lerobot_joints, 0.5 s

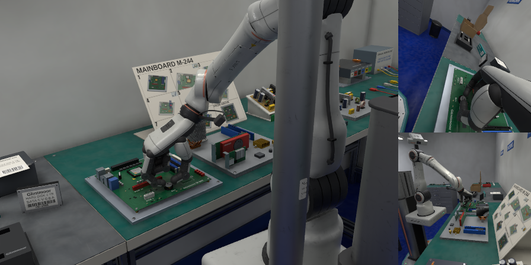R joints -2 -3 133 32 61 -125, 424 151 13, 0 0 -100, 18 98 0, 3, tips 24 49 155, 26 82 156, 9 63 96, -14 59 85, -30 57 77. Torso joints 423. Base. Camera -427 494 534, 82 -43 -38, -48 -88 -4
{"j1.pos": -2.3, "j2.pos": -3.5, "j3.pos": 133.0, "j4.pos": 31.8, "j5.pos": 61.2, "j6.pos": -125.0, "grip.pos": 2, "thumb_x.pos": 24.2, "thumb_y.pos": 48.6, "thumb_z.pos": 154.9, "index_x.pos": 26.0, "index_y.pos": 82.2, "index_z.pos": 156.4, "middle_x.pos": 9.4, "middle_y.pos": 62.5, "middle_z.pos": 96.0, "ring_x.pos": -13.9, "ring_y.pos": 58.9, "ring_z.pos": 85.0, "little_x.pos": -30.2, "little_y.pos": 57.5, "little_z.pos": 76.9, "t1.pos": 422.6, "forward.pos": 0.0, "left.pos": 0.0, "turn_left.pos": 0.0}

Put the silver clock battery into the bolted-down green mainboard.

{"j1.pos": -2.2, "j2.pos": -3.0, "j3.pos": 133.4, "j4.pos": 32.8, "j5.pos": 60.5, "j6.pos": -126.0, "grip.pos": 0, "thumb_x.pos": 25.1, "thumb_y.pos": 52.6, "thumb_z.pos": 153.7, "index_x.pos": 25.9, "index_y.pos": 79.2, "index_z.pos": 155.2, "middle_x.pos": 9.4, "middle_y.pos": 62.6, "middle_z.pos": 96.2, "ring_x.pos": -14.0, "ring_y.pos": 58.8, "ring_z.pos": 84.3, "little_x.pos": -30.0, "little_y.pos": 57.7, "little_z.pos": 76.6, "t1.pos": 422.6, "forward.pos": -0.2, "left.pos": 0.2, "turn_left.pos": 0.0}
